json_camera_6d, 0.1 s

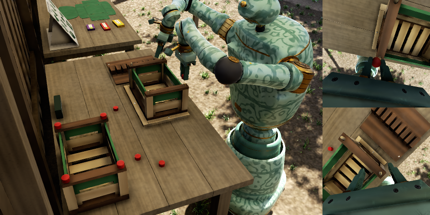R -11 -281 1553, -27 74 62, 24 -57 79, 66. L 100 -138 1323, 1 81 58, -34 -54 77, 23. Base. Camera 869, 0 -81 -59
{"right": {"position": [-0.011, -0.281, 1.553], "rotation": [-0.932, -0.361, 0.023, 0.240, -0.567, 0.788], "gripper": 0.066}, "left": {"position": [0.100, -0.138, 1.323], "rotation": [-0.939, 0.207, -0.275, -0.344, -0.544, 0.766], "gripper": 0.023}, "base": [0.000, 0.000, 0.000]}

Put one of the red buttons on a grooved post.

{"right": {"position": [-0.011, -0.281, 1.552], "rotation": [-0.932, -0.361, 0.024, 0.239, -0.567, 0.788], "gripper": 0.066}, "left": {"position": [0.095, -0.138, 1.341], "rotation": [-0.939, 0.202, -0.278, -0.344, -0.551, 0.761], "gripper": 0.000}, "base": [0.000, 0.000, 0.000]}
